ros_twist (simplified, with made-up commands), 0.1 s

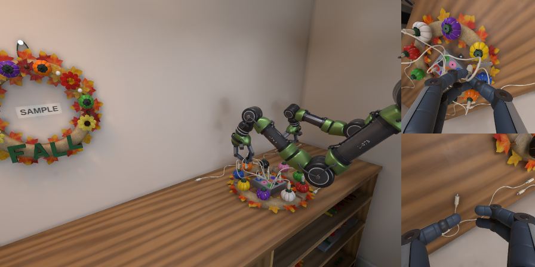R 712 -83 106, 18 26 -95, 29 91 30, 22, tips 0 -20 129, 12 19 130, -12 19 130. L 586 403 182, -7 -24 -97, 72 66 -22, 0, tips 0 6 144, 12 -8 146, -12 1 144. Base. Camera -89 1071 630, 81 -50 -31, -53 -85 -3

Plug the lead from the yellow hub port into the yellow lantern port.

right_twist: {linear: {x: 0.003, y: -0.003, z: -0.017}, angular: {x: -0.03, y: 0.08, z: -0.01}}
right_gripper: {position: 0.022}
right_thumb: {thumb_x: 0.000, thumb_y: 0.000, thumb_z: 0.000}
right_index: {index_x: 0.000, index_y: 0.000, index_z: 0.000}
right_middle: {middle_x: 0.000, middle_y: 0.000, middle_z: 0.000}
left_twist: {linear: {x: -0.005, y: 0.020, z: -0.033}, angular: {x: 0.00, y: 0.00, z: 0.00}}
left_gripper: {position: 0.000}
left_thumb: {thumb_x: 0.000, thumb_y: 0.000, thumb_z: 0.000}
left_index: {index_x: 0.000, index_y: 0.000, index_z: 0.000}
left_middle: {middle_x: 0.000, middle_y: 0.000, middle_z: 0.000}
cmd_vel: {linear: {x: 0.000, y: 0.000}, angular: {z: 0.00}}
